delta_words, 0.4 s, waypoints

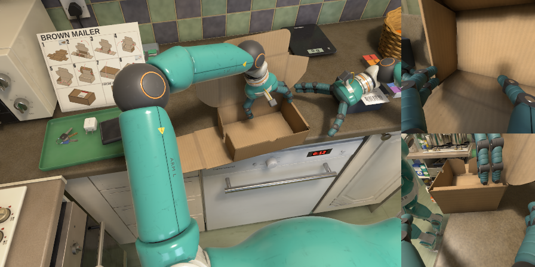R 304 611 554, -88 42 -23, -25 1 97, 126, tips 0 -98 130, 12 100 130, -12 100 130. L 179 599 569, 36 92 17, -89 39 -22, 106, tips 0 62 146, 12 -61 146, -12 -60 147. Base. Camera 1617, -4 79 62, 100 5 0

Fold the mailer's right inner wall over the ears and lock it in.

R left 8 down 2 near 1 tipaway 0t500506504i500491505m500492505 L left 5 down 14 near 2 tipnear 1 tipleft 3 close 15t500500499i500530501m500504501 B500500500
